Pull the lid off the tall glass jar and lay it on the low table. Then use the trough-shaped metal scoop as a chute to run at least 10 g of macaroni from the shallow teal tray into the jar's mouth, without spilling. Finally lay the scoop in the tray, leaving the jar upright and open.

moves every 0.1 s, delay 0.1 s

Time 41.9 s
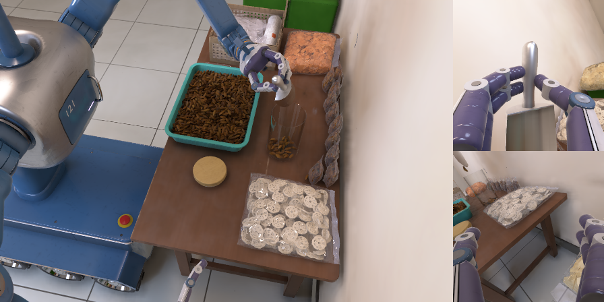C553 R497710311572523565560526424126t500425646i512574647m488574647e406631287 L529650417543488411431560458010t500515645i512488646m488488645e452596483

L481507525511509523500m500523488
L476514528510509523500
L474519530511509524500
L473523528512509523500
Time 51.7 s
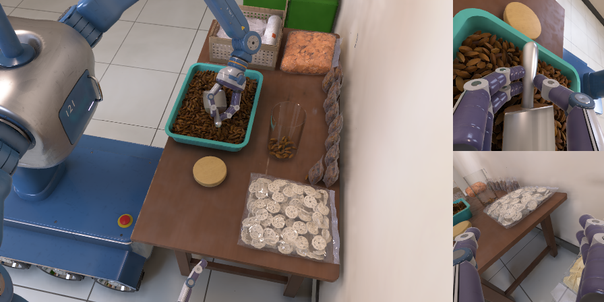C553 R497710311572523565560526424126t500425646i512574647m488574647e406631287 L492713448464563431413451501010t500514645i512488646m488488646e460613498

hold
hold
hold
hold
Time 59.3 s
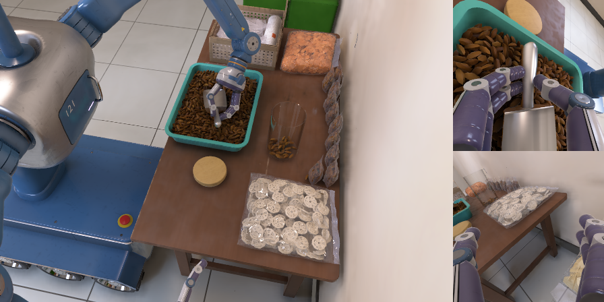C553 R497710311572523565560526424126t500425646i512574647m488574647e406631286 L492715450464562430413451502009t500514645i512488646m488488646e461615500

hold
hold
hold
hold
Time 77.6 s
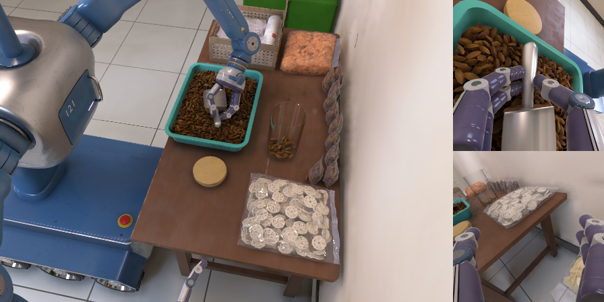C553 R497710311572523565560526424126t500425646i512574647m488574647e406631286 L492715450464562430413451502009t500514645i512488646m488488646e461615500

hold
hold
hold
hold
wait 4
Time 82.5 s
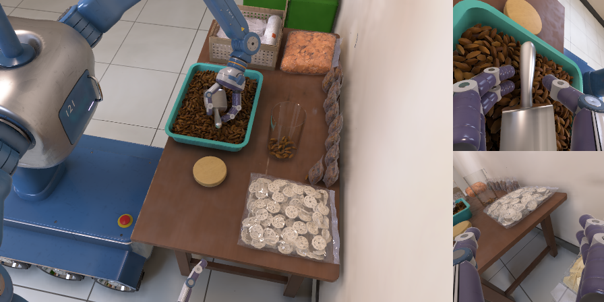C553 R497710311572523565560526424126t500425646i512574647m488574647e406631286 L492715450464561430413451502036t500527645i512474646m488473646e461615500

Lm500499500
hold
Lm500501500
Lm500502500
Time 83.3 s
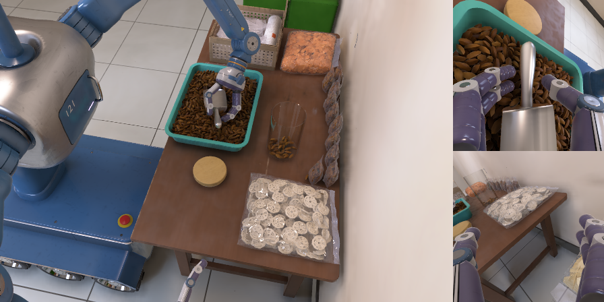C553 R497710311572523565560526424126t500425646i512574647m488574647e406631286 L492715450465561429412452502036t500527645i512474646m488473647e460615500

L500489503494494496500m500498500
L501485503492492494500t500501500m500500499
L503484502491491493500
L505483501490491492500m500501500
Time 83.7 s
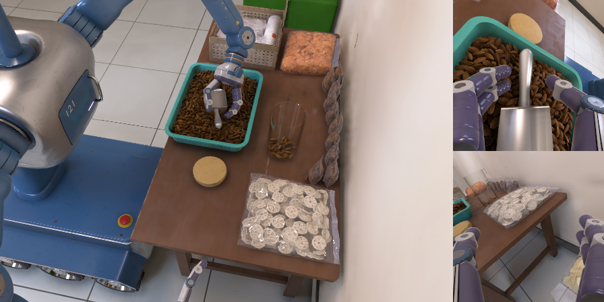C553 R497710311572523565560526424126t500425646i512574647m488574647e406631287 L493711450474557422410457498046t500532645i512469646m488468647e455615509

L508483500490490491500
L511484500491490491500
L512484501491490490500
L508486501493492492500
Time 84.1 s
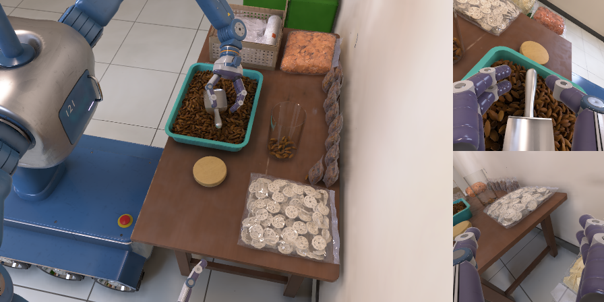C553 R497710311572523565560526424126t500425646i512574647m488574647e406631287 L498704450494547412405469490045t500532645i512469646m488469647e448616519

L505489502495494495500
L501494502498496497500
L499497502499498499500
L498498502
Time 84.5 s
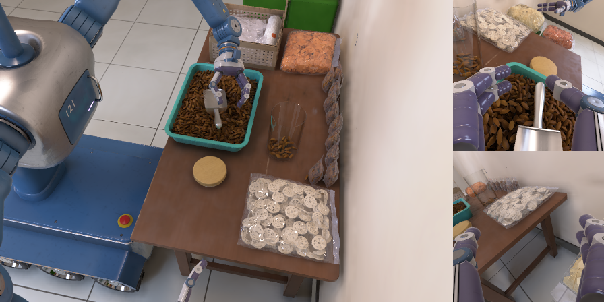C553 R497710311572523565560526424126t500425646i512574647m488574647e406631287 L502700449506540408404477483045t500532645i512469646m488469647e443618525

hold
hold
L497498502
hold
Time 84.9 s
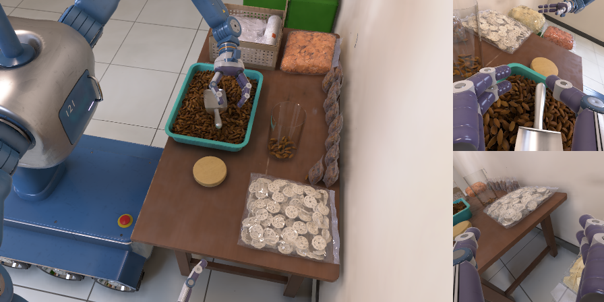C553 R497710311572523565560526424126t500425646i512574647m488574647e406631286 L502700449506539408404477483045t500532645i512469646m488469647e443618525

hold
hold
hold
hold
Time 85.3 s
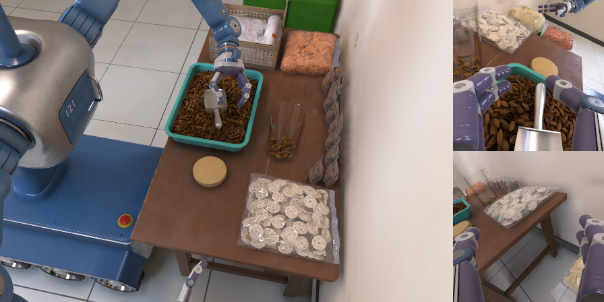C553 R497710311572523565560526424126t500425646i512574647m488574647e406631286 L502700449506539408404477483045t500532645i512469646m488469647e443618525

Lt500489500i500488500m500511500
Lt500481498i500479500m500517497
Lt500473490i500479500m500520494
Lt500471484i500479498m500519493
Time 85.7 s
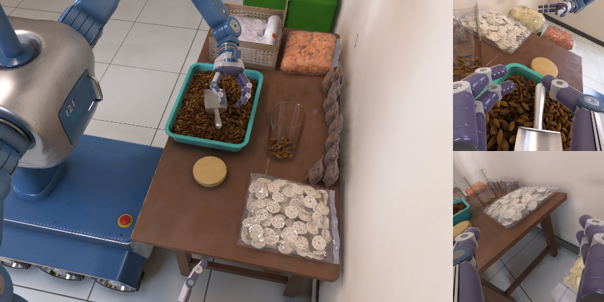C553 R497710311572523565560526424126t500425646i512574647m488574647e406631286 L502700449506539408404477483037t500523645i512460647m488477647e443618525

Lt500473481i500479496m500518491
Lt500478482i500479495m500517490
Lt500482485i500481495m500517490
Lt500484486i500486496m500516489
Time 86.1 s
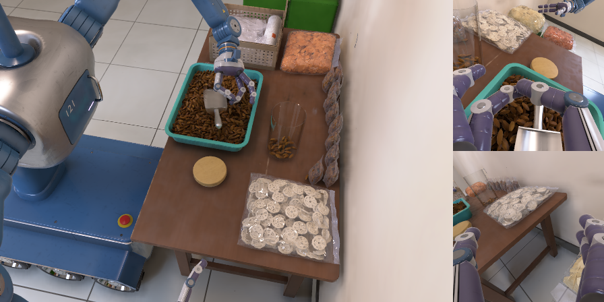C553 R497710311572523565560526424126t500425646i512574647m488574647e406631286 L502700449506539408404477483010t500492628i512434644m488495639e443618525

Lt500486487i500489496m500516488
Lt500487487i500491497m500515488
Lt500489483i500492497
Lt500491486i500494498m500515488
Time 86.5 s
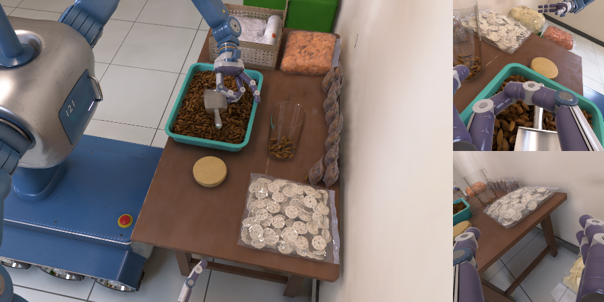C553 R497710311572523565560526424126t500425646i512574647m488574647e406631286 L502700449506539408404477483005t500481622i512418639m488500634e443618525

Lt500492489i500494498m500515488
Lt500492489i500494498m500515488
Li500494498
Li500494497m500514488
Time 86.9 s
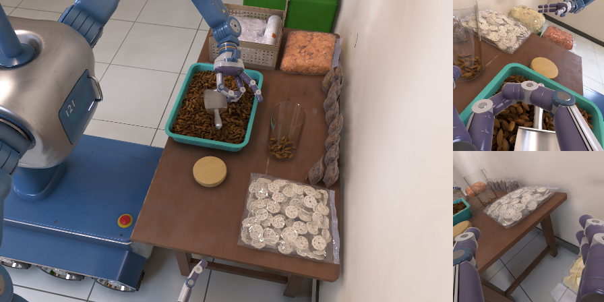C553 R497710311572523565560526424126t500425646i512574647m488574647e406631286 L502700449506539408404477483007t500480619i512410636m488501632e443618525

Li500493496
Lt500493490i500493495
Li500493495
Li500495496m500514488
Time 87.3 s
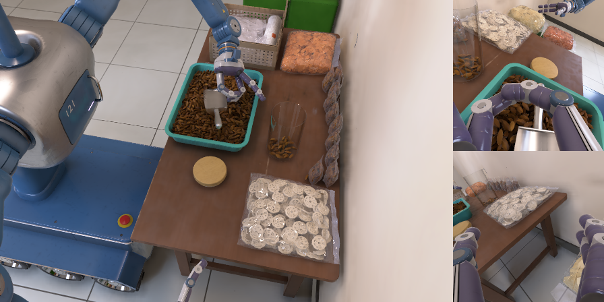C553 R497710311572523565560526424126t500425646i512574647m488574647e406631286 L502700449506539408404477483011t500480618i512401632m488501631e443618525

Lt500494491
Lt500494491
Lt500494491
Lt500494491m500514488
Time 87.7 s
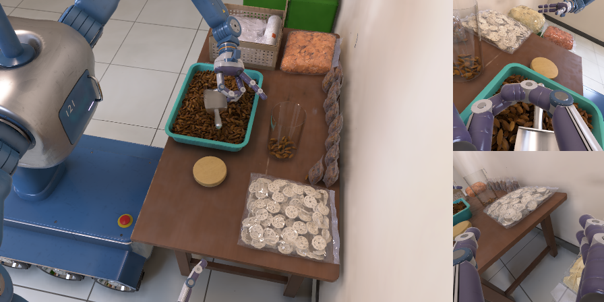C553 R497710311572523565560526424126t500425646i512574647m488574647e406631286 L502700449506539408404477483014t500480617i512396628m488501631e443618525

hold
Lt500494491
hold
hold
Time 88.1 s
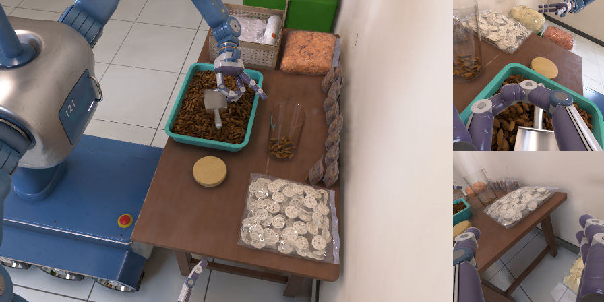C553 R497710311572523565560526424126t500425646i512574647m488574647e406631286 L502700449506539408404477483014t500480616i512396628m488501631e443618525

hold
hold
hold
hold
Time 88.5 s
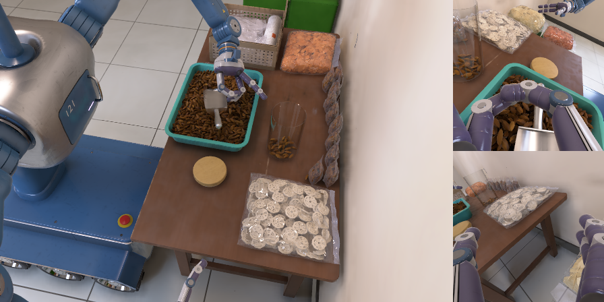C553 R497710311572523565560526424126t500425646i512574647m488574647e406631286 L502700449506539408404477483014t500480616i512396628m488501631e443618525

hold
hold
hold
hold
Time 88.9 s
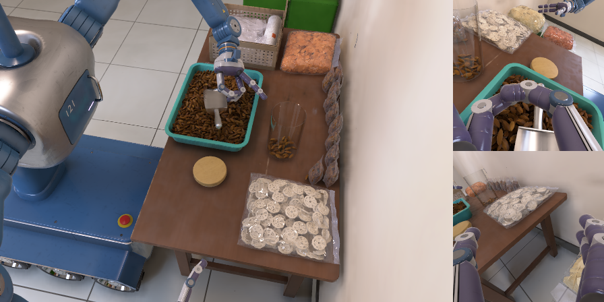C553 R497710311572523565560526424126t500425646i512574647m488574647e406631286 L502700449506539408404477483014t500480616i512396628m488501631e443618525

hold
hold
hold
hold
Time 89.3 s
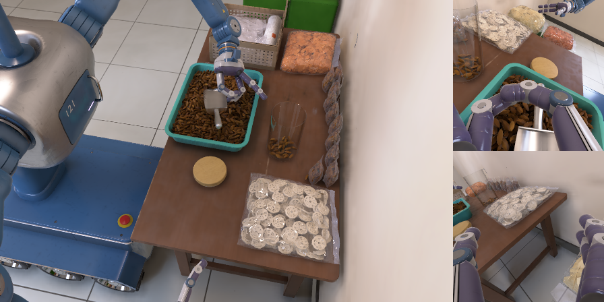C553 R497710311572523565560526424126t500425646i512574647m488574647e406631286 L502700449506539408404477483014t500480616i512396628m488501631e443618525

hold
hold
hold
hold
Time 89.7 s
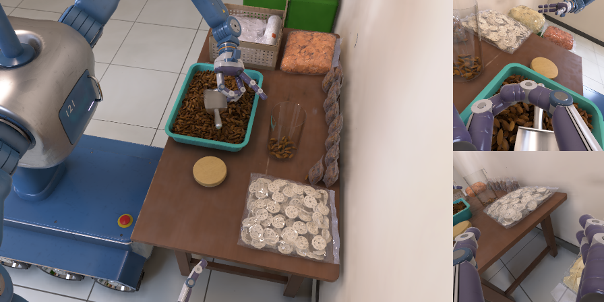C553 R497710311572523565560526424126t500425646i512574647m488574647e406631286 L502700449506539408404477483014t500480616i512396628m488501631e443618525

Li500501501
Li500512510
Li500519514
Li500519513
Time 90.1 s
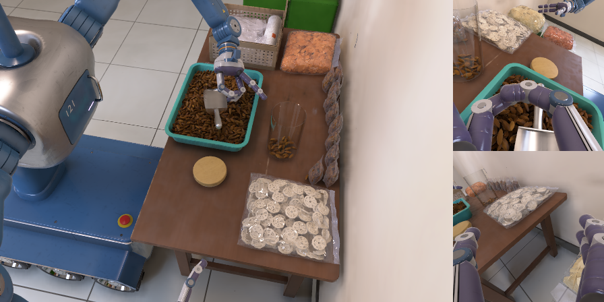C553 R497710311572523565560526424126t500425646i512574647m488574647e406631286 L502700449506539408404477483012t500479616i512399630m488501631e443618525

Li500517510
Li500513506
Lt500494491i500510504m500514488
hold
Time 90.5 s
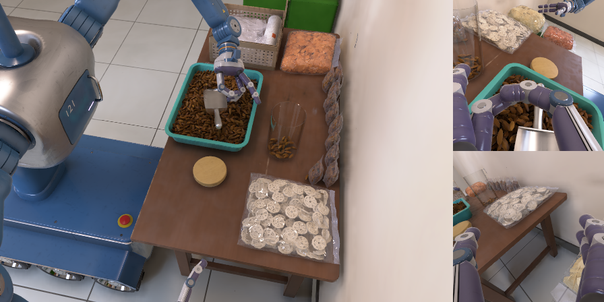C553 R497710311572523565560526424126t500425646i512574647m488574647e406631286 L502700449506539408404477483001t500479615i512421645m488501630e443618525

Lt500494490i500502501m500514488
hold
Lt500494490m500513488
Lt500494489m500513488
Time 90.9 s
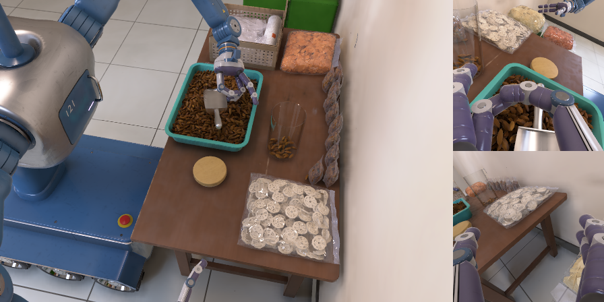C553 R497710311572523565560526424126t500425646i512574647m488574647e406631286 L502700449506539408404477483000t500479615i512426647m488502629e443618525

Lm500513488
Lm500513488
Lt500493489m500513488
Lt500494490
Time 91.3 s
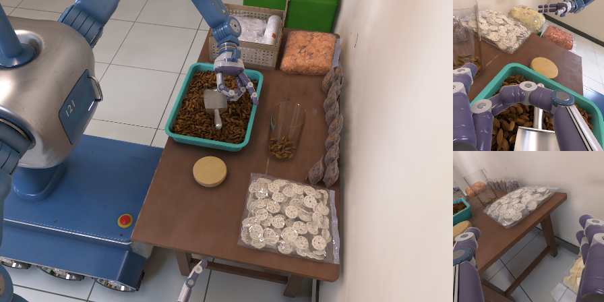C553 R497710311572523565560526424126t500425646i512574647m488574647e406631286 L502700449506539408404477483000t500479613i512426647m488502628e443618525

Lt500495491m500513488
Lt500495491
hold
Lt500495491m500513488
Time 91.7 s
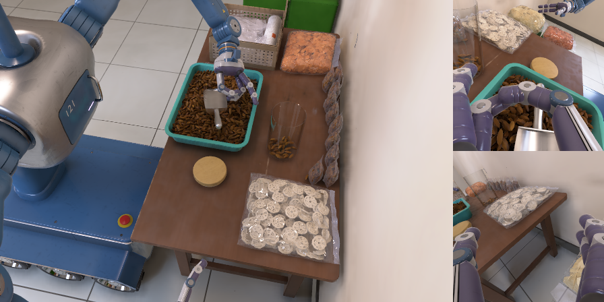C553 R497710311572523565560526424126t500425646i512574647m488574647e406631286 L502700449506539408404477483000t500478612i512426647m488502628e443618525

Lt500495490m500513488
Lm500513488
Lm500513488
Lt500494491m500513488
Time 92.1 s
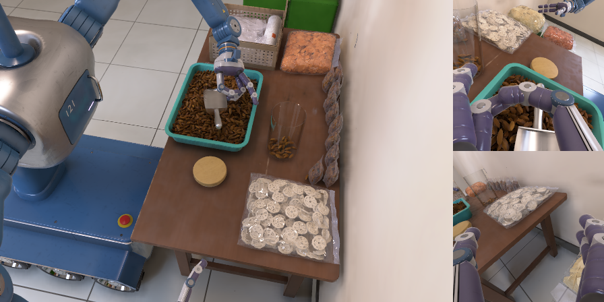C553 R497710311572523565560526424126t500425646i512574647m488574647e406631286 L502700449506539408404477483000t500479612i512426647m488502627e443618525

Lm500513488
Lt500494492
Lm500512488
hold
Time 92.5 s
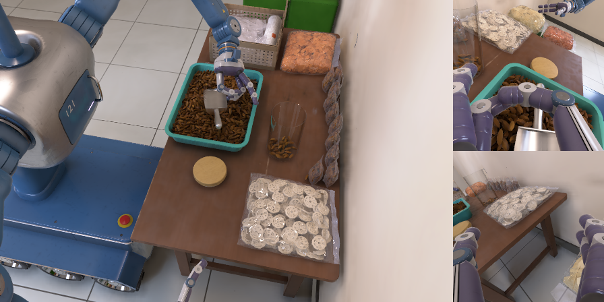C553 R497710311572523565560526424126t500425646i512574647m488574647e406631286 L502700449506539408404477483000t500478612i512426647m488503626e443618525

Lt500495491
Lt500496491m500513488
hold
Lt500496491
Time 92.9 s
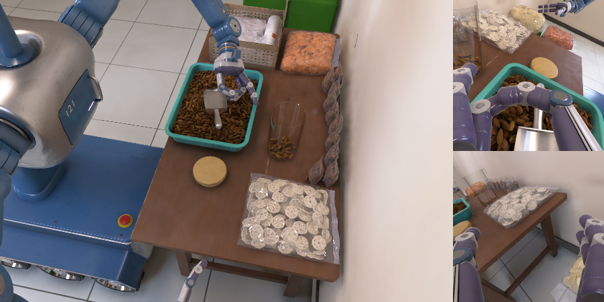C553 R497710311572523565560526424126t500425646i512574647m488574647e406631286 L502700449506539408404477483000t500477611i512426647m488502626e443618525

hold
Lm500512488
Lt500495492
Lt500495493m500512488
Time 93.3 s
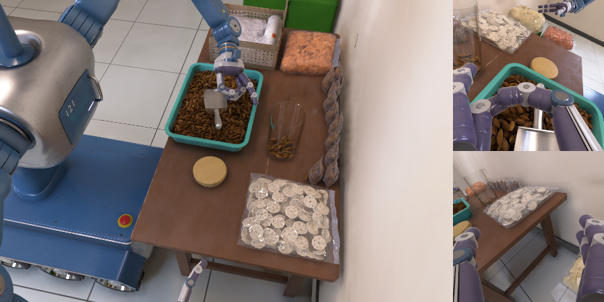C553 R497710311572523565560526424126t500425646i512574647m488574647e406631286 L502700449506539408404477483000t500478610i512426647m488502625e443618525

Lm500512488
Lt500495494m500512488
Lm500512488
hold
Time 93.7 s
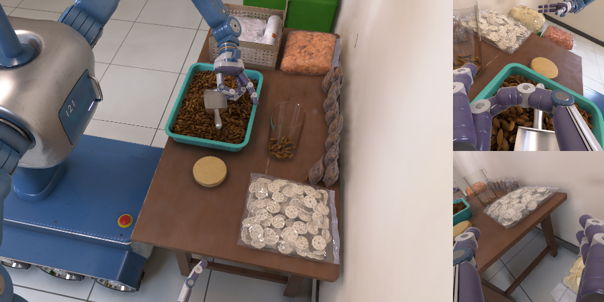C553 R497710311572523565560526424126t500425646i512574647m488574647e406631286 L502700449506539408404477483000t500477610i512426647m488502624e443618525

Lt500496492m500512488
hold
hold
hold
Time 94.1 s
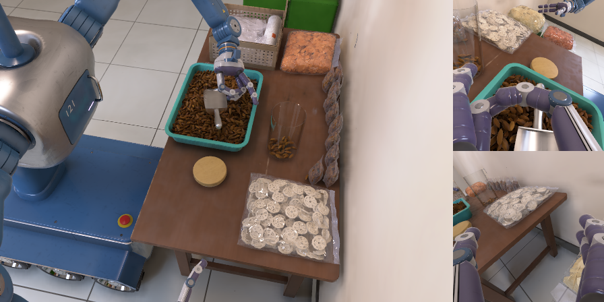C553 R497710311572523565560526424126t500425646i512574647m488574647e406631286 L502700449506539408404477483000t500476609i512426647m488501625e443618525

hold
Lm500512488
Lt500496494m500512488
Lm500512488
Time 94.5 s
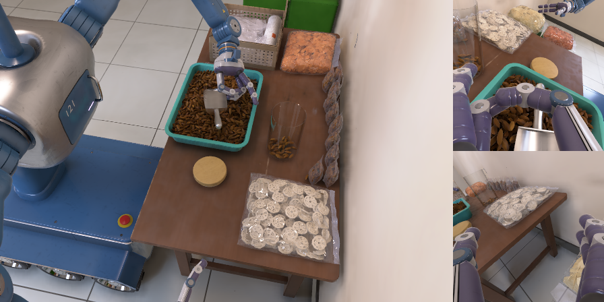C553 R497710311572523565560526424126t500425646i512574647m488574647e406631286 L502700449506539408404477483000t500477609i512426647m488502624e443618525

Lt500496495m500512488
Lt500496496m500512488
Lt500496495
Lt500497493m500512488
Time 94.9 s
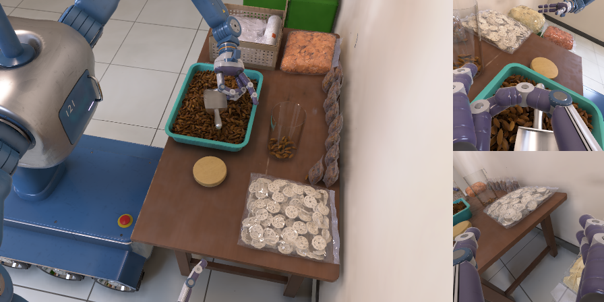C553 R497710311572523565560526424126t500425646i512574647m488574647e406631286 L502700449506539408404477483000t500476609i512426647m488501624e443618525

hold
hold
hold
Lt500496494
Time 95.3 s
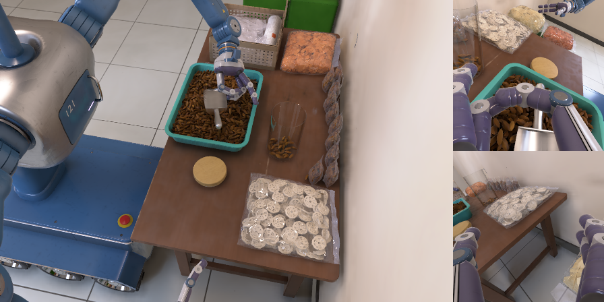C553 R497710311572523565560526424126t500425646i512574647m488574647e406631286 L502700449506539408404477483000t500476609i512426647m488502624e443618525

Lm500512488
Lt500496495
Lt500496496m500512488
hold
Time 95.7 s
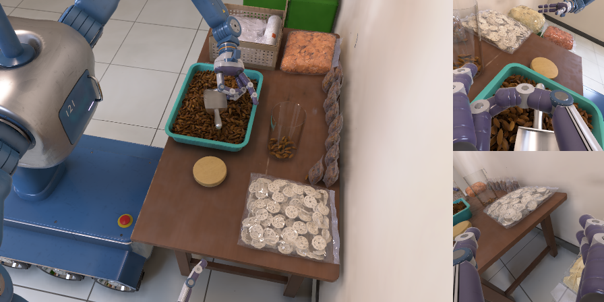C553 R497710311572523565560526424126t500425646i512574647m488574647e406631286 L502700449506539408404477483000t500476609i512426647m488502623e443618525

hold
Lt500497494m500512488
Lt500497493
hold
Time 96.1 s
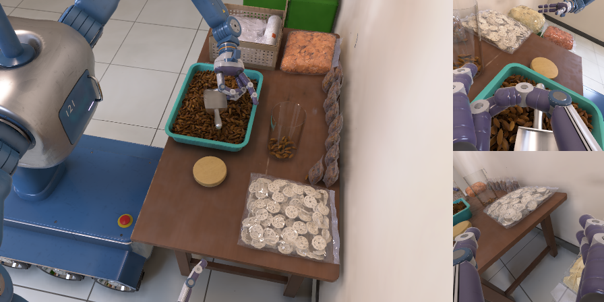C553 R497710311572523565560526424126t500425646i512574647m488574647e406631286 L502700449506539408404477483000t500476609i512426647m488501624e443618525

Lt500497494
hold
Lt500496495m500512488
Lt500496496
Lm500512488
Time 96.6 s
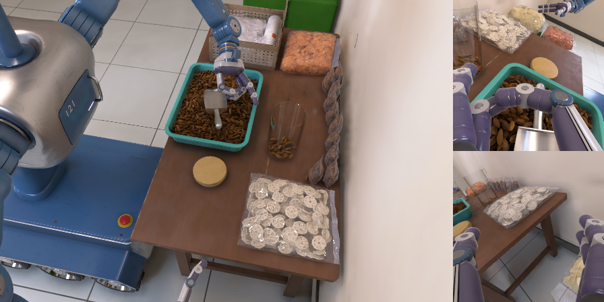C553 R497710311572523565560526424126t500425646i512574647m488574647e406631286 L502700449506539408404477483000t500476609i512426647m488502623e443618525

Lt500496497
Lt500496496
Lt500497494m500512488
Lm500512488
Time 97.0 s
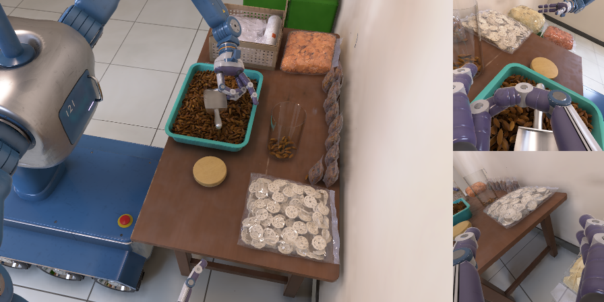C553 R497710311572523565560526424126t500425646i512574647m488574647e406631286 L502700449506539408404477483000t500475609i512426647m488501624e443618525

hold
hold
Lt500497495m500512488
Lt500497496
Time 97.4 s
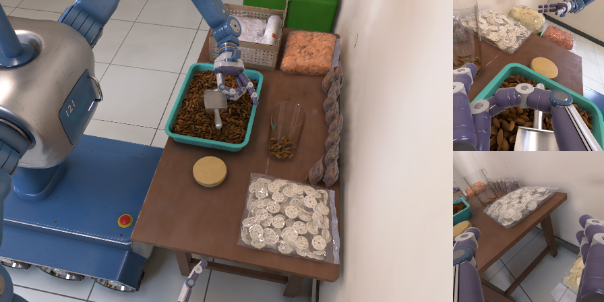C553 R497710311572523565560526424126t500425646i512574647m488574647e406631286 L502700449506539408404477483000t500476608i512426647m488502623e443618525

Lm500512488
hold
Lt500497494m500512488
L499497502500500499500
